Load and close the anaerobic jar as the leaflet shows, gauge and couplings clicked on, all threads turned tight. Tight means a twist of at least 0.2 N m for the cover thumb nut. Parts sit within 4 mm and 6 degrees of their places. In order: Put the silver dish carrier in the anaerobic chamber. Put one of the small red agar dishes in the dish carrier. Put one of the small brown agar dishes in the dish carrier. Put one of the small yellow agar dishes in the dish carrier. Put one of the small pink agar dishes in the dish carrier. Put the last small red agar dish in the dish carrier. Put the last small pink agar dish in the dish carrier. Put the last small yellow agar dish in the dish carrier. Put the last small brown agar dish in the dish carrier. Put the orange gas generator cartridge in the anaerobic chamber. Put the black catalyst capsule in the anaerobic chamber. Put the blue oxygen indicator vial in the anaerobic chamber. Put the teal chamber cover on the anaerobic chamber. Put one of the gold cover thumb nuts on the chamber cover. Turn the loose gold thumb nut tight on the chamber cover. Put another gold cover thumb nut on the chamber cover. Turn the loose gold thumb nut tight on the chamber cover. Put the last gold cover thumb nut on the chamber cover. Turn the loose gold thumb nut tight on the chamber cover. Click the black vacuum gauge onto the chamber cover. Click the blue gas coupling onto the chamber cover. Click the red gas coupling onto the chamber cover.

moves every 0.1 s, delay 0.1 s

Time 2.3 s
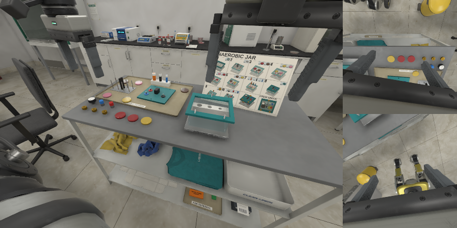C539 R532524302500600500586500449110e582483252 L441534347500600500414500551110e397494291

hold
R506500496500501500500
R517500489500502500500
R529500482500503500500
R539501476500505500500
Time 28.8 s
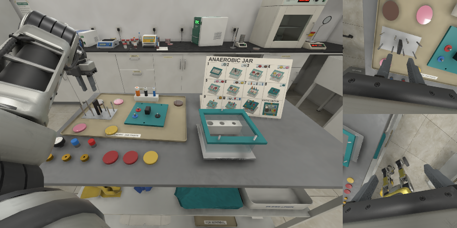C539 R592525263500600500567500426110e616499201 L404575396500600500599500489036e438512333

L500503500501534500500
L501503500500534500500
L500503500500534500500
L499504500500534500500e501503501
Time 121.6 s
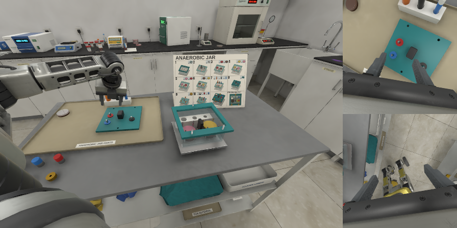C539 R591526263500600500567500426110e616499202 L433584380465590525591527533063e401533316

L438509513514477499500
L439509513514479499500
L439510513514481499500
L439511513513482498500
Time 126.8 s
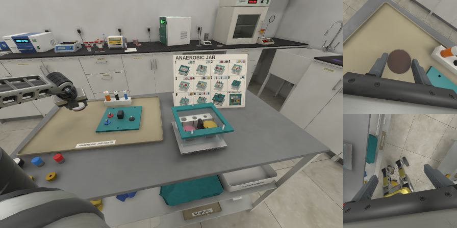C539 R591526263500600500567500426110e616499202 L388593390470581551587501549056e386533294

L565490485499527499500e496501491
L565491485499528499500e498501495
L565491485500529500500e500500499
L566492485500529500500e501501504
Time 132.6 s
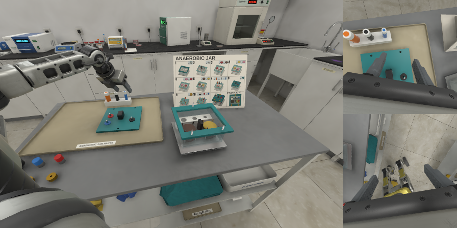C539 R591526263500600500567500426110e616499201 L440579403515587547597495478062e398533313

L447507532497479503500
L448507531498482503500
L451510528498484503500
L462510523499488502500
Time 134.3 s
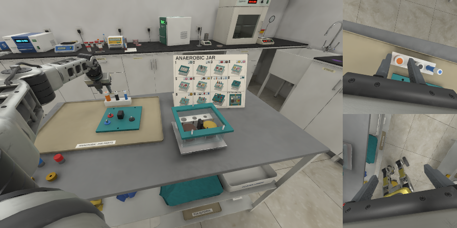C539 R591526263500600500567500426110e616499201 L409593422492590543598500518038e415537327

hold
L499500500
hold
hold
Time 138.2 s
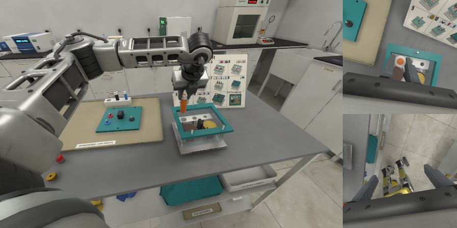C539 R591526263500600500567500426110e616499201 L515568368491590543598501518024e448522337

hold
hold
L500509500
L501519500
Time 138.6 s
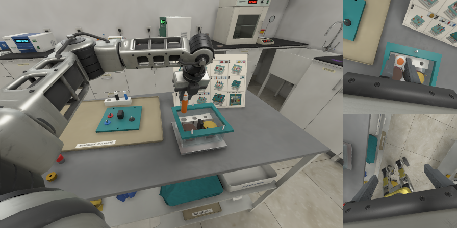C539 R591526263500600500567500426110e616499201 L516569367492590543598500518024e448523337

L501524500
L501524500501500499500
L500524500
L500524500
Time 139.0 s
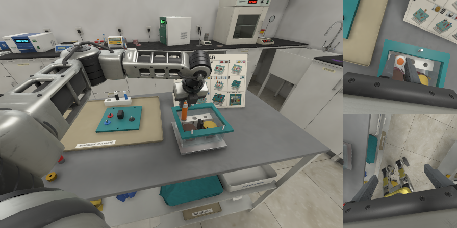C539 R591526263500600500567500426110e616499201 L516580367492590543598499518024e449527338

L500525500
L500527500
L500523500
L500518500
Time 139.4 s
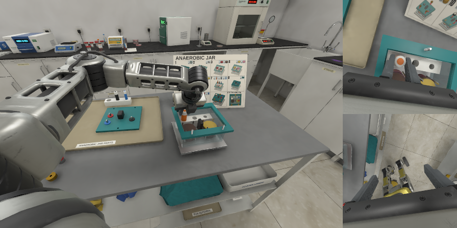C539 R591526263500600500567500426110e616499201 L516589367492590544598499518024e449531338

L500511500
hold
hold
L500504500499500500510
L500504500499500500509
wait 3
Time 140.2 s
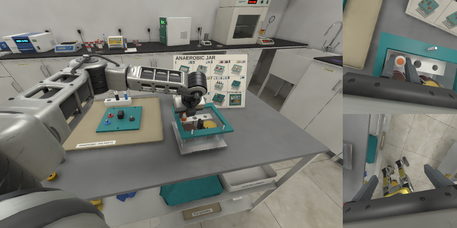C539 R592526263500600500567500426110e616499202 L516592367492590544598499519024e449533338

hold
hold
hold
hold
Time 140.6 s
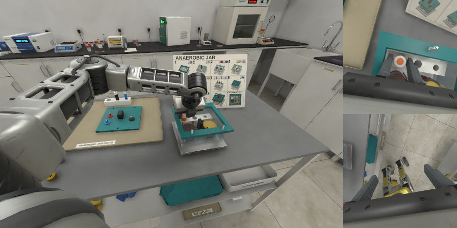C539 R591526263500600500567500426110e616499201 L516593367492590543598499518033e449534338

hold
L499487500
L499475500
L498467501
L496467502
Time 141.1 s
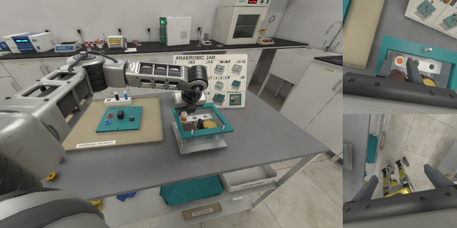C539 R591526263500600500567500426110e616499201 L516586367492590543598499519033e449532338

L484475510
L469484518e472490495
L456491526
L449495530
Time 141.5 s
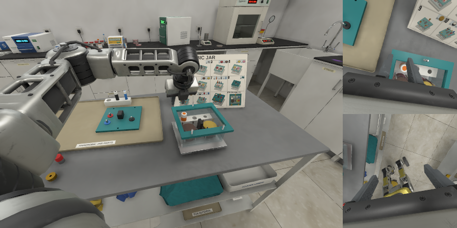C539 R591526263500600500567500426110e616499201 L509577371492590543598499518033e442527337

L446498532
L445500533
L445502532
L446502532
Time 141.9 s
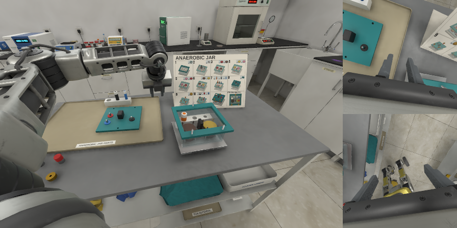C539 R591526263500600500567500426110e616499201 L483576387493590543598499518033e425528332

L446502532
L445503531e482500489
L445505531500500501500
L446505532
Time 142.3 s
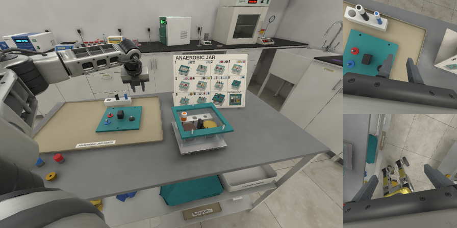C539 R592526263500600500567500426110e616499201 L459577401492590543598500518033e414529326

L446506532
L446507531
L447508530
L451510529
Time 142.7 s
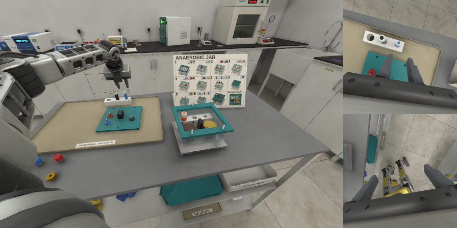C539 R591525263500600500567500426110e616499201 L436580415492590542598500519033e412530325

L462511523
L474511515
L488507508
hold
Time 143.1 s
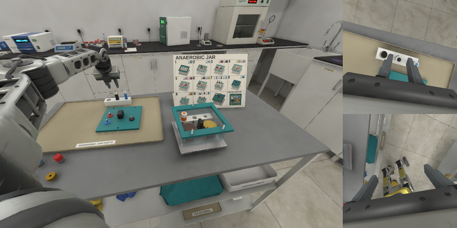C539 R591525263500600500567500426110e616499201 L421584423492590542598500518033e418533328

hold
hold
L500500500
hold
L501507500
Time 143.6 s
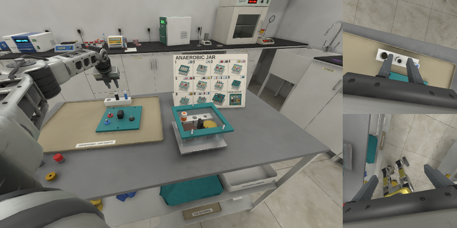C539 R591525263500600500567500426110e616499201 L421584424492590543598500518033e418533329

L502519499501500500500
L503525499
L501523499
L501515500
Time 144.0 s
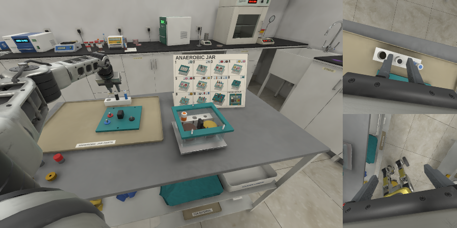C539 R591525263500600500567500426110e616499201 L421592424492590544598500518033e418535328

L500507500
hold
hold
hold
L500499500500500500483
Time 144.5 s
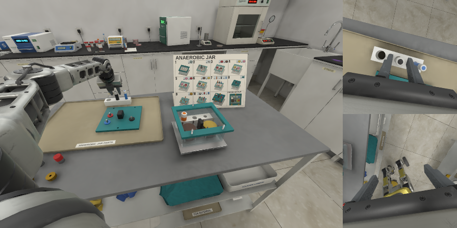C539 R591525263500600500567500426110e616499201 L421595424492590544598500518033e418537329

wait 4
L500500500500500500497
hold
hold
L500488500500500500496
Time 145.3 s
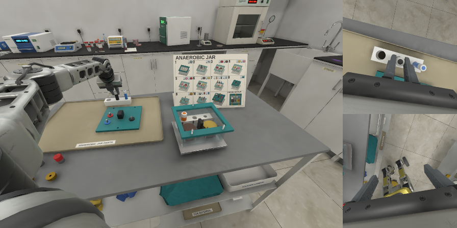C539 R591525263500600500567500426110e616499201 L421595424492590544598500518019e418537329

L500475500
L500464500
L502458499
L512457494e496481498
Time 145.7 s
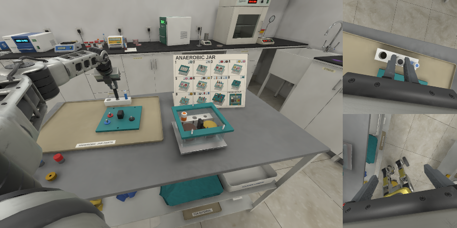C539 R591525263500600500567500426110e616499201 L422583424492590544598500518018e418534328

L525461488
L539469481
L548476476
L554482474
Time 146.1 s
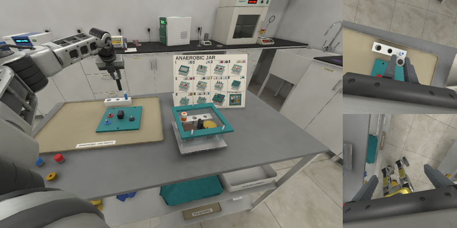C539 R591526263500600500567500426110e616499201 L434568418492589544598500518018e415527326

L556487473
L557491473
L558493473
L558496473e519491510
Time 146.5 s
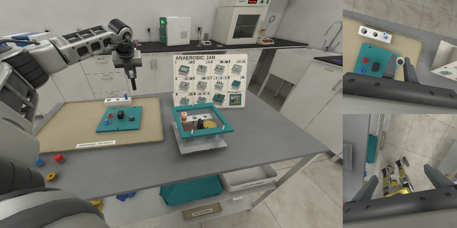C539 R591526263500600500567500426110e616499201 L458562405492589544598500519018e416525327

L557497472
L557498472
L557500472
L557502473499501500500
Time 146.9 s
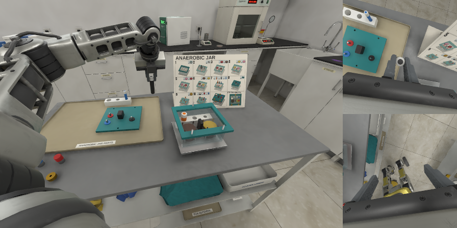C539 R591526263500600500567500426110e616499201 L483561393492589544598500519018e425522331

L557503473
L557504472
L556506472
L555508473e543496504
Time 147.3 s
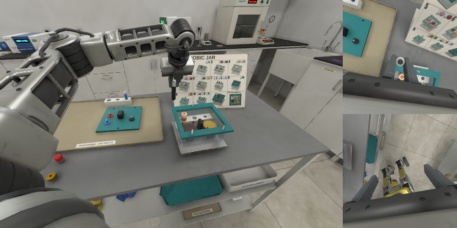C539 R591526263500600500567500426110e616499201 L505562382492590543598500518018e441521336

L552511475
L539513481
L525514487
L512509494
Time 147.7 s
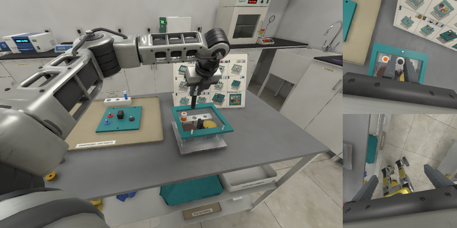C539 R591526263500600500567500426110e616499201 L527567371492590543598501518018e459521337

hold
hold
hold
L499509500
L499519500499500500500
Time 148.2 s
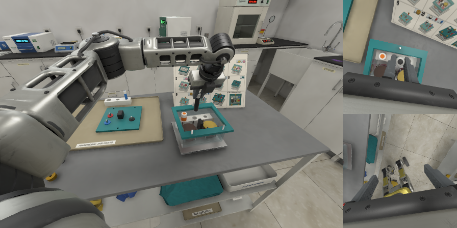C539 R591526263500600500567500426110e616499201 L529569370492590543598500518018e462522337

L499524500
L500524500
L500525499
L500525499
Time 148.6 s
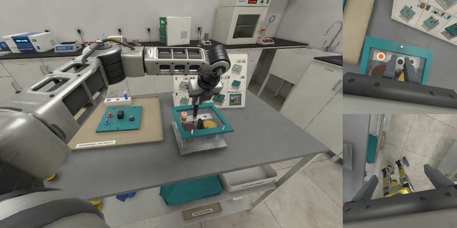C539 R591526263500600500567500426110e616499201 L529578370492590542598500518018e462526337

L500524500
L500523500
L500519500
L500515500
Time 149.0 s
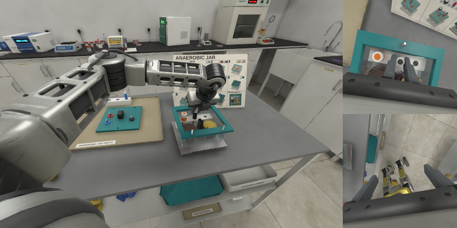C539 R591526263500600500567500426110e616499201 L529587370492590542598500518018e462531338

L500508500
hold
hold
L500502500499500500513
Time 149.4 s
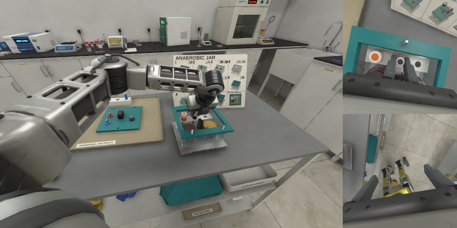C539 R591526263500600500567500426110e616499202 L529592370492590543598500518018e462533338

hold
L500502500
hold
hold
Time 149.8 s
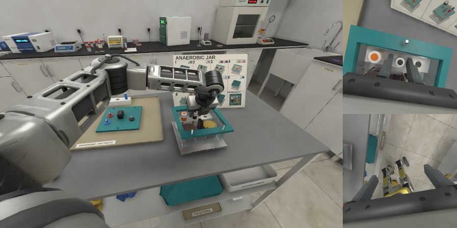C539 R591526263500600500567500426110e616499201 L529593370492590542598501518031e462533338

hold
hold
hold
hold
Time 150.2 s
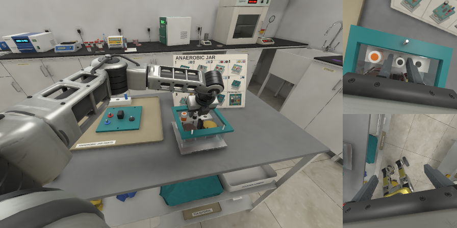C539 R591526263500600500567500426110e616499201 L529593370492590542598500518031e462533338

L500488500
L500475500
L499467501
L495466503
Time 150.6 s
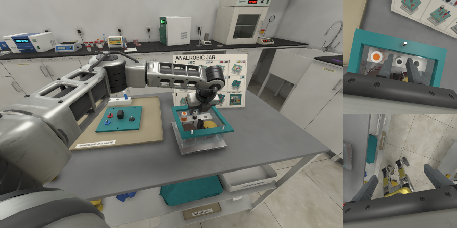C539 R591526263500600500567500426110e616499201 L529587370492590542598500518031e462531338

L483471510
L467480519e472488500
L455488526
L449493530
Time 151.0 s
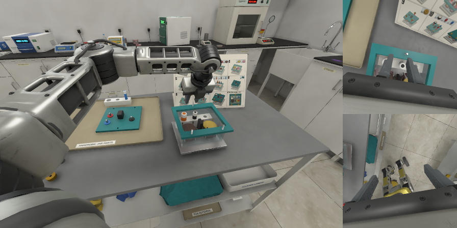C539 R591526263500600500567500426110e616499201 L524576373492590542598500518031e455525338

L446497531
L446499532501500500500
L446501531
L446503531
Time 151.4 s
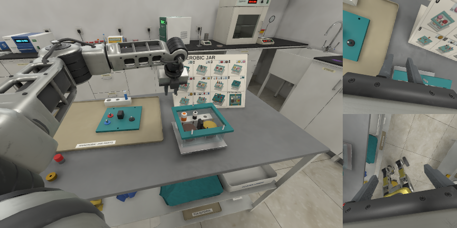C539 R591526263500600500567500426110e616499201 L499574388492590542598500518031e437526336

L446504531
L446505531
L446506531e480503491
L446507531e485500492
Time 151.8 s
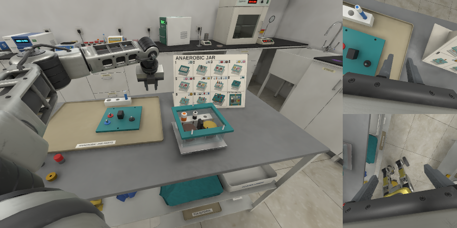C539 R591526263500600500567500426110e616499201 L478575400492590543598500518031e424528332

L446508530
L447508531
L448510530501500500500
L451513528
